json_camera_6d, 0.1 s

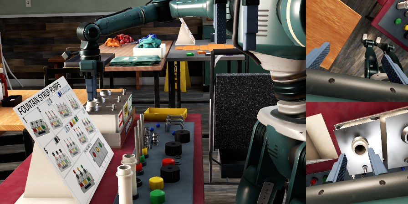R -203 -24 1578, 3 97 23, 8 -23 97, 45. L 144 -110 840, 3 97 23, -26 -21 94, 110. Base. Camera 499, -3 -97 -23
{"right": {"position": [-0.203, -0.024, 1.578], "rotation": [-0.996, 0.007, 0.086, 0.082, -0.229, 0.970], "gripper": 0.045}, "left": {"position": [0.144, -0.110, 0.840], "rotation": [-0.964, 0.089, -0.250, -0.263, -0.212, 0.941], "gripper": 0.110}, "base": [0.000, 0.000, 0.000]}

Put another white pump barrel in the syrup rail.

{"right": {"position": [-0.192, -0.030, 1.534], "rotation": [-0.998, 0.013, 0.061, 0.056, -0.229, 0.972], "gripper": 0.045}, "left": {"position": [0.144, -0.110, 0.840], "rotation": [-0.964, 0.089, -0.250, -0.263, -0.212, 0.941], "gripper": 0.110}, "base": [0.000, 0.000, 0.000]}
